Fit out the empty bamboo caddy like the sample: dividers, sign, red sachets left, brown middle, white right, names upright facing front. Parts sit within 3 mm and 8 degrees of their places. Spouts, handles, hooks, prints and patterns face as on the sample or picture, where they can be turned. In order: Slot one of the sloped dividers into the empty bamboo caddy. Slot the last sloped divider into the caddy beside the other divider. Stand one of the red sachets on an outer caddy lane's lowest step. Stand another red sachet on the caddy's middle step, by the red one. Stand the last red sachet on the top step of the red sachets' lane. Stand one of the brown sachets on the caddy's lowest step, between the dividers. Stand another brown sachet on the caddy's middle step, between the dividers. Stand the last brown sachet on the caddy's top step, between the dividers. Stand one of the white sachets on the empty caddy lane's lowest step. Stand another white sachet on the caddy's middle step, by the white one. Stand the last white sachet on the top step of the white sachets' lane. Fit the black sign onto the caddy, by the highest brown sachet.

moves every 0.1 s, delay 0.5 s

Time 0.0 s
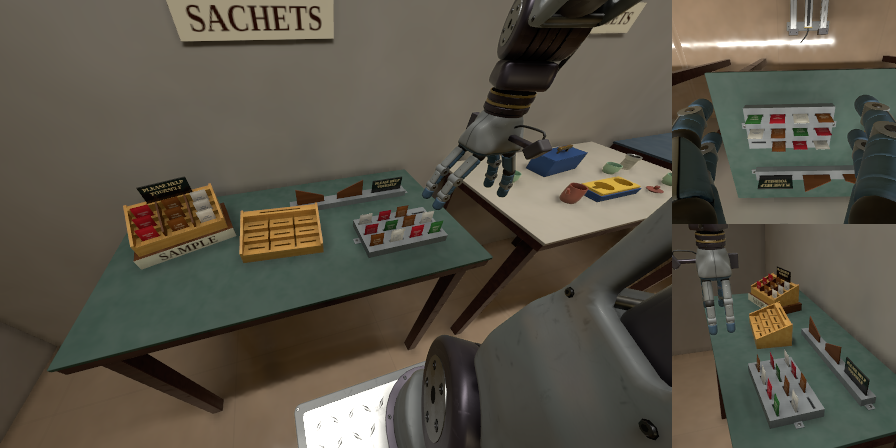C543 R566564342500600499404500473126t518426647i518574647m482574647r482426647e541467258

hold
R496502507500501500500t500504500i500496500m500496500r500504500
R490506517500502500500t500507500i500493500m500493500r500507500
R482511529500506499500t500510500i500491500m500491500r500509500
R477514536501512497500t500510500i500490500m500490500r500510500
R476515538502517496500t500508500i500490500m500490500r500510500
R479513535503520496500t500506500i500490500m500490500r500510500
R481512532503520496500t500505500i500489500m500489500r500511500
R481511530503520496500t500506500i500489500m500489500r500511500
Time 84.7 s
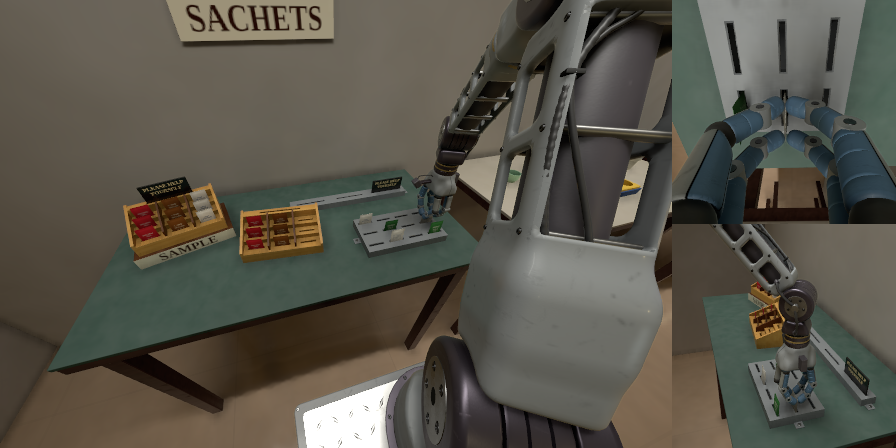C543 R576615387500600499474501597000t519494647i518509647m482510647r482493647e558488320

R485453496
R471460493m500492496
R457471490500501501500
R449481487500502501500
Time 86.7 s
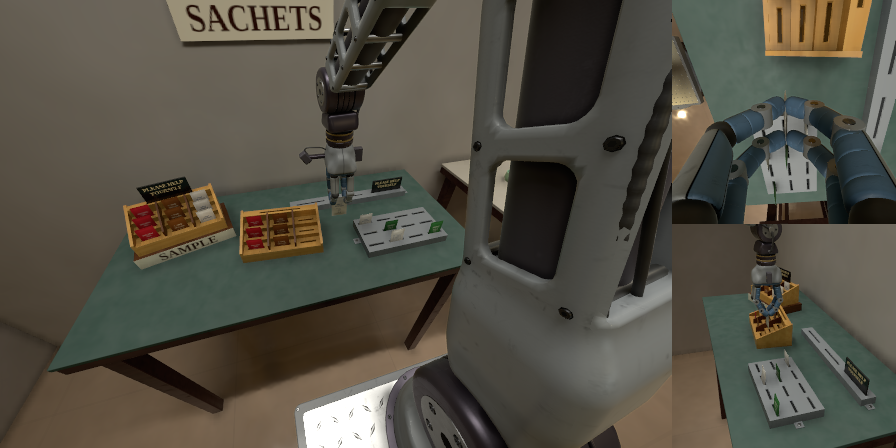C543 R498588369501600500482500598000t519495646i518508646m482509646r482495646e527475294

R495501499499501500500
hold
R500500500
hold
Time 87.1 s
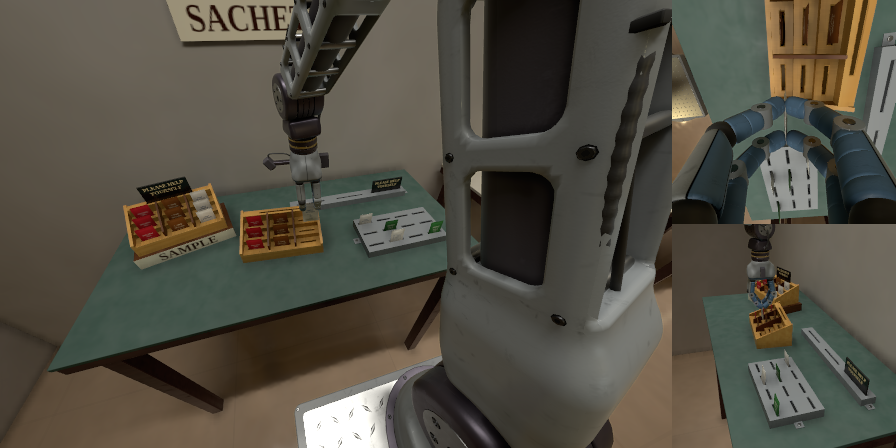C543 R481589365501600500482500598000t519495646i518508646m482509646r482495646e521476295

hold
hold
R500510499
R500522498501500500500
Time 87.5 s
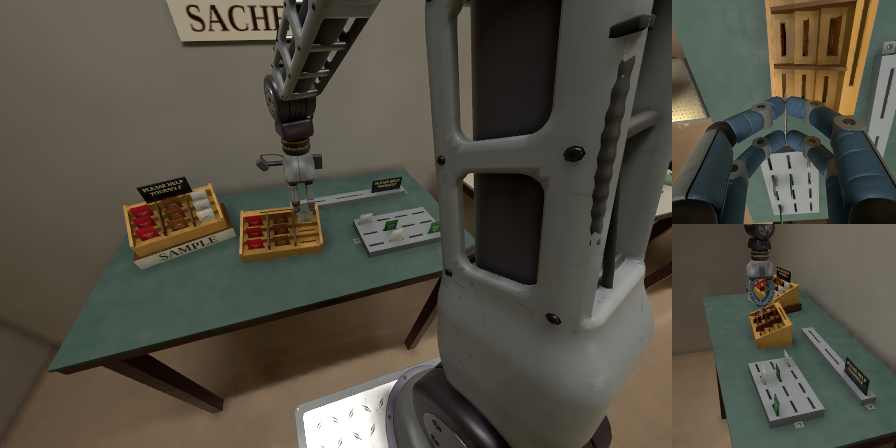C543 R480589364501600499483501599000t519495646i518508646m482509646r482495646e520476296

R500536498501501499500
R500541498
R500538499501501499500
R501528500
R501522500
R500520500
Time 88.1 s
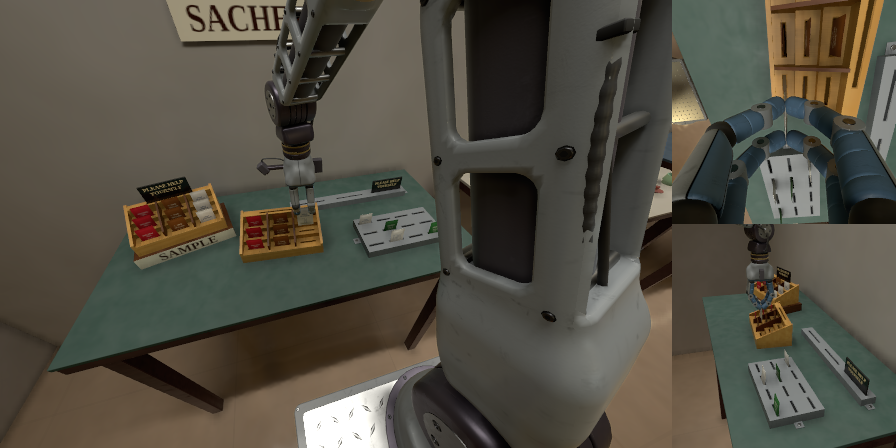C543 R480595364501600500483500599000t519495646i518508646m482509646r482495646e518478298

R499516500
R500510500
hold
hold
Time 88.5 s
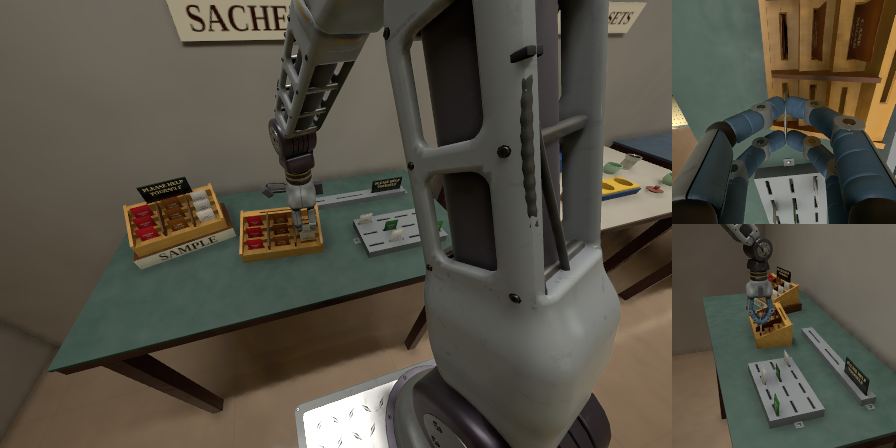C543 R481608364502600501484500599000t519495646i518508646m482509646r482495646e514481304

R500500500m500490496r500509496
hold
hold
Rt500503499i500495498m500495498r500505498
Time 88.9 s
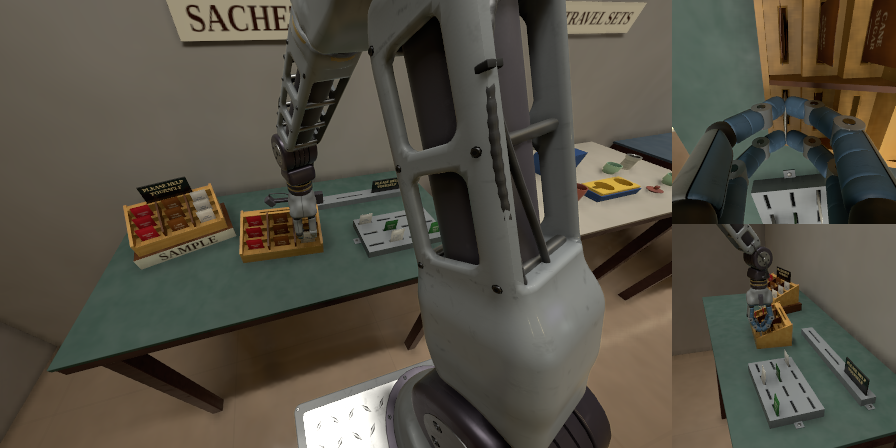C543 R481614364502600501484500599000t519495646i518508646m482509646r482495646e513483307

R500501500t500501500i500499500m500499500r500501500
Rt500499500i500501500m500501500r500499500
hold
Rt500499499i500501499m500501499r500499499
Rt500499500i500501500m500501500
Rt500495500i500505500m500505500r500495500
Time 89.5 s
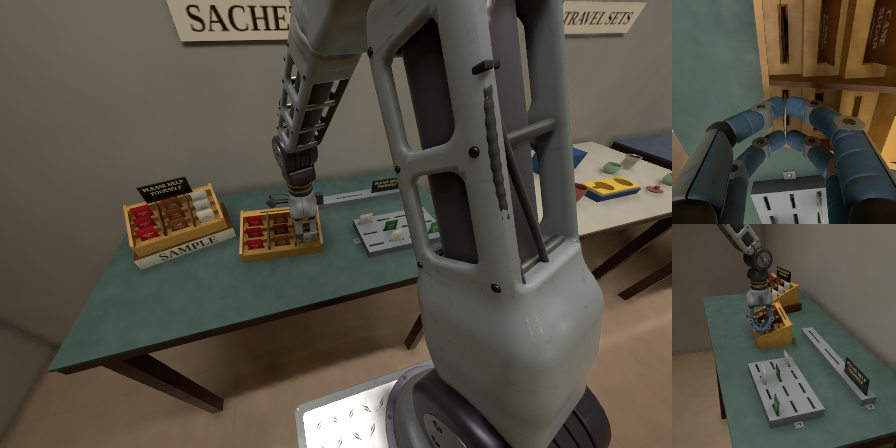C543 R481614364502600501484499599000t519494647i518509647m482509646r482494647e513483307

R500498500t500492500i500507500m500508500r500491500
R500489500m500506500
R500477500i500502500
R502466501m500500501
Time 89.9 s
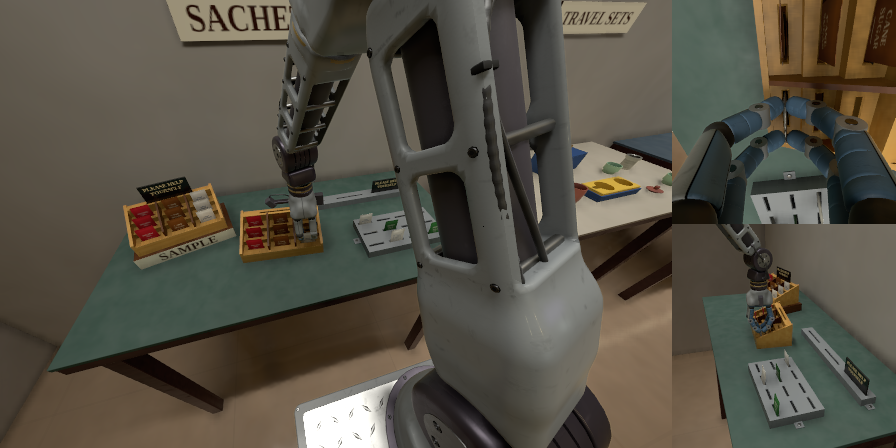C543 R481614364502600501484499599002t519492646i518510646m482511646r482493646e513483307

R507461504
R520464511499499500500m500499500
R534472517499497500500
R544483522499496501500
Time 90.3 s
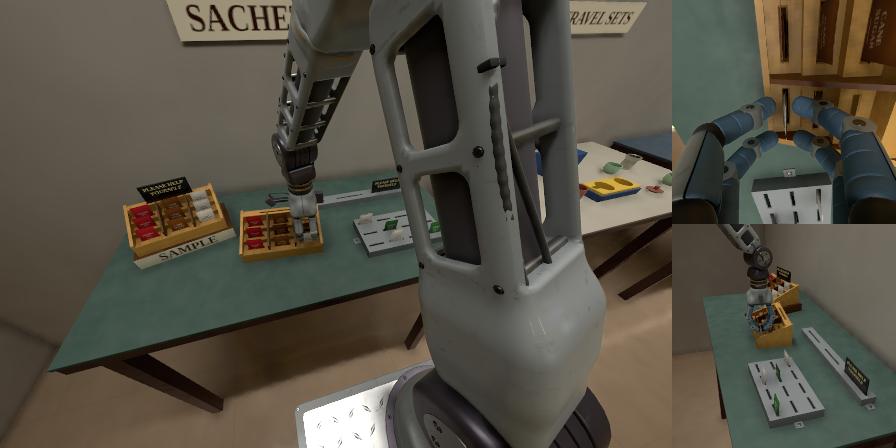C543 R481610364502600501484499599015t519485646i518516646m482517646r482485646e514482305

R548490524500496501500
R550497526500497500500
R550500525500497500500
R549503526500496500500
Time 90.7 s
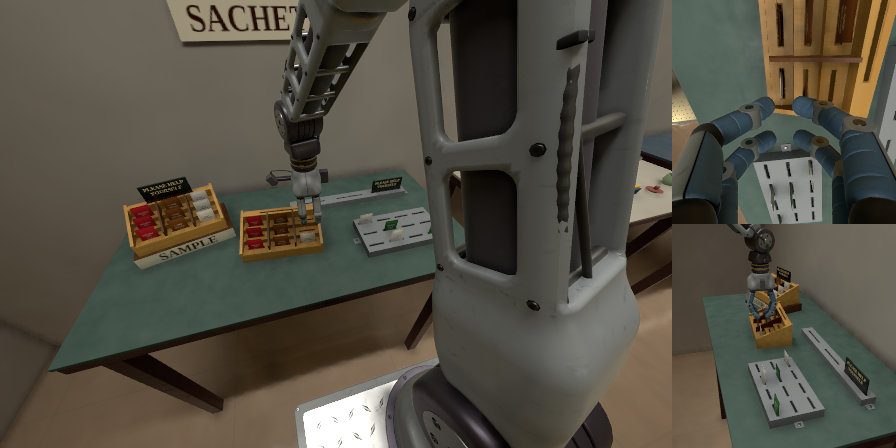C543 R488597367502600500483500599015t519485646i518516646m482516647r482484646e521477299

R548505525500496500500
R541511521
R531518516500498499500
R517528508500499499500
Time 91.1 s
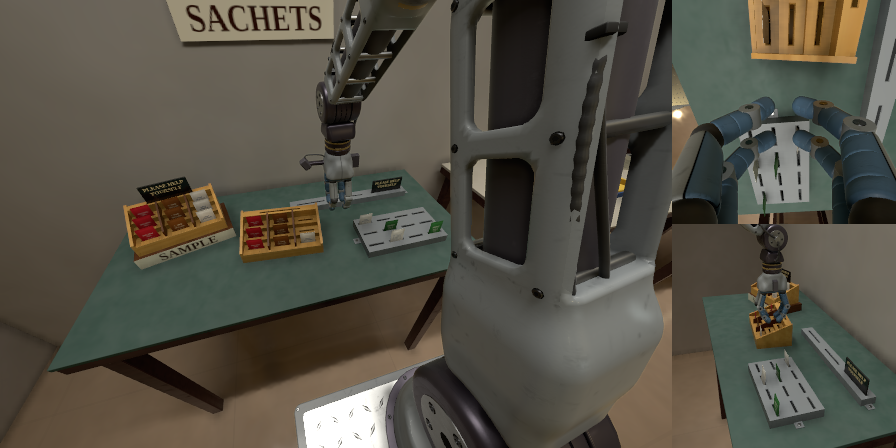C543 R507594377500600500478500598015t519485646i518516646m482516646r482484646e529477302

R506537503
R500537500
R499532500
R500520500
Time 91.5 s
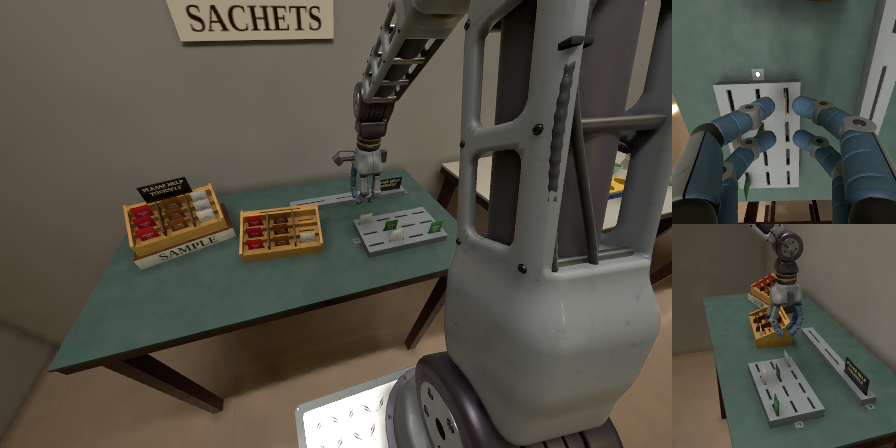C543 R525599386500600499473501596015t519485646i518516646m482516646r482484646e534480309

R500512500
R500504500
hold
hold
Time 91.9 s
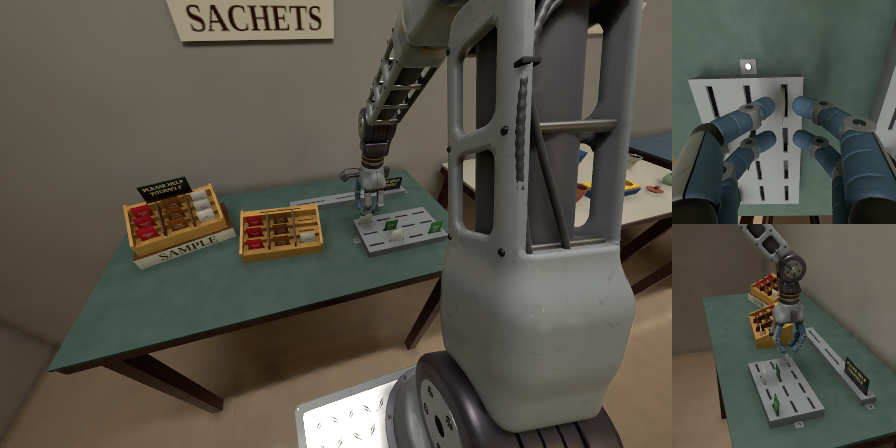C543 R525613386500600499474501596015t519485646i518516646m482516646r482484646e534485317

R500501500t500501500i500499500m500499500r500501500
Rt500504500i500496500m500495500r500504500
hold
Rt500504500i500496500m500495500r500504500
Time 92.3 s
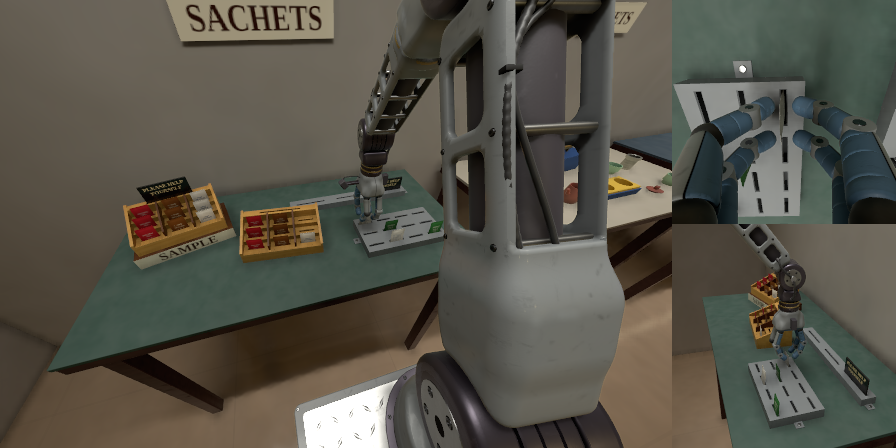C543 R525615386500600499474501596015t519485646i518516646m482516646r482484646e534486319

Rt500504500i500496500m500495500r500504500
R500499500t500504500i500496500m500495500r500504500
R500497500t500504500i500496500m500495500r500504500
R500495500t500504500i500495500m500495500r500505500
R500488500t499500500i500499500m500499500r500502500
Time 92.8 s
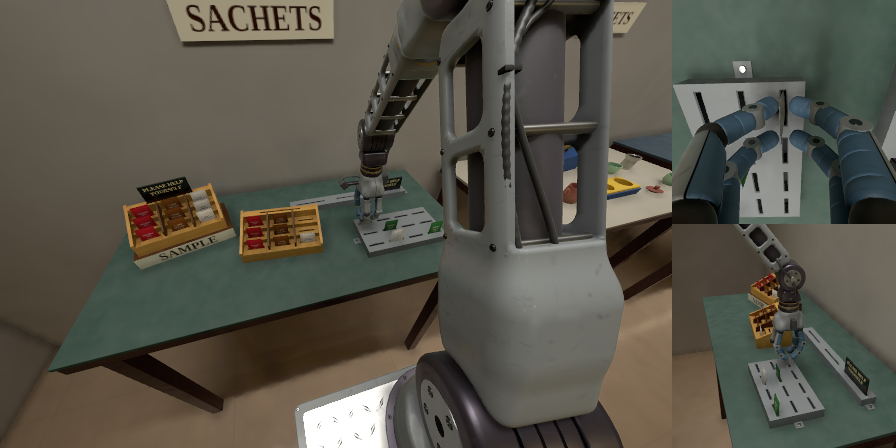C543 R525615386500600499474501596007t519489646i518512646m482512646r482488646e534487319

R500478500t500503498i500495497m500495497r500505497
R500463499t500506497i500490495m500490495r500510495
R497454499t500507497
R488451497500501500500
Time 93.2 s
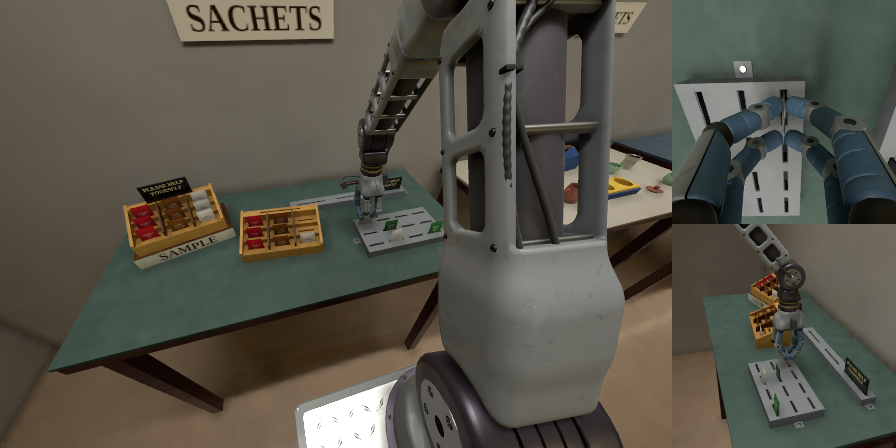C543 R525614386500600499474501596000t519493647i518509647m482507647r482491647e534486319

R477457493500502500500
R463468489500503500500
R453481486499503500500
R446492485499503500500
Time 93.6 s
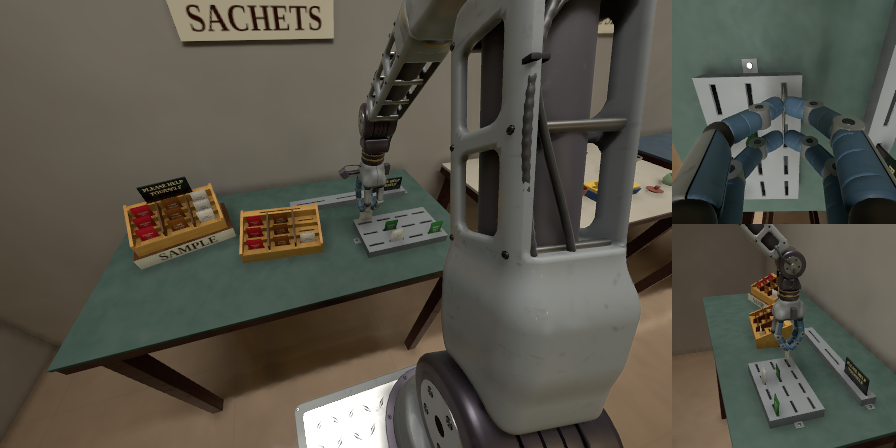C543 R525599386500600500474500597000t519494646i518507646m482506646r482492646e534482311

R445498484500503500500
R444502484500504501500
R446504484500503501500
R454504487500502501500
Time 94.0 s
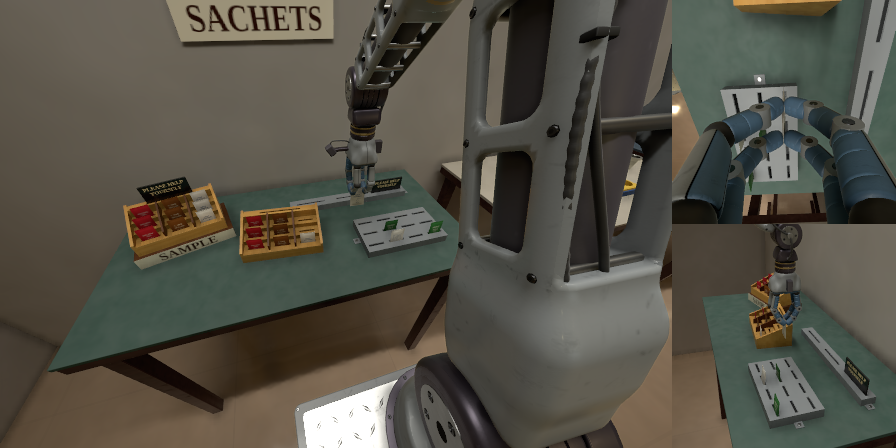C543 R509588381501600499478501597000t519494646i518507646m482506646r482492646e531478303

R464504490500501500500
R478503494
R487502496
hold
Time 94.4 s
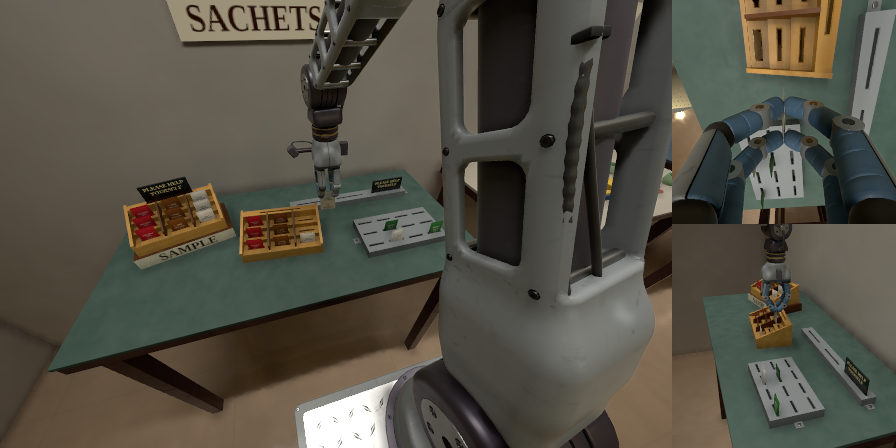C543 R490588376501600499482501598000t519494646i518507646m482506646r482492646e522478301

hold
hold
hold
R500500500
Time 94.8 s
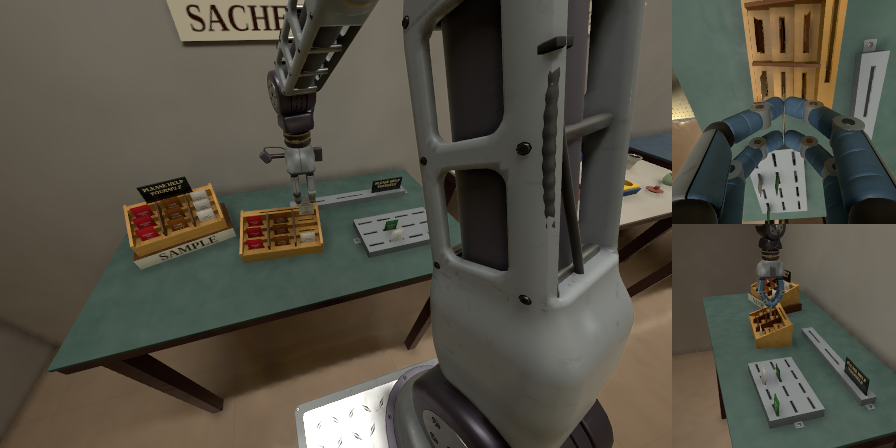C543 R479589373501600500483501598000t519494646i518507646m482506646r482492646e518479301

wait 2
R500509499
R500520499
R500531499501499499500
R500534499
R500530499
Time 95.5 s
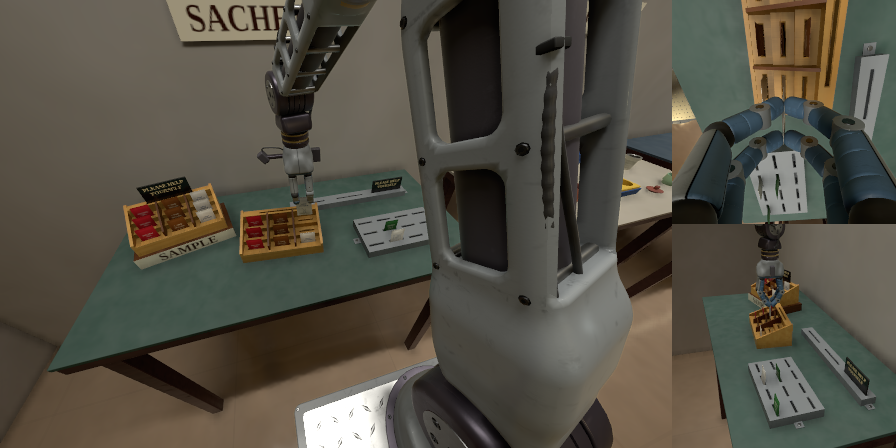C543 R479589373501600500483501598000t519494646i518507646m482506646r482492646e518479301

R500524500
R500519500
R500518500
R500514500
